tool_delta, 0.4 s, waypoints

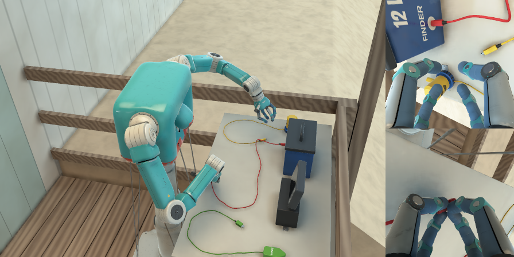R 25 1347 1414, -8 85 53, 62 -37 69, 3, tips 0 -12 120, 5 0 116, 0 4 116, -14 0 122. L 346 1240 1732, 46 87 -18, -83 35 -44, 35, tips 0 24 123, 24 0 123, 0 -24 123, -24 0 123. Base. Camera 1395, -3 60 80, 100 4 0

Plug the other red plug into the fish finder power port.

R468517484481482542497t500520486i478500482m500479483r533500472 L500500500500500500501t500501500i500500500m500500500r499500500 B500500500
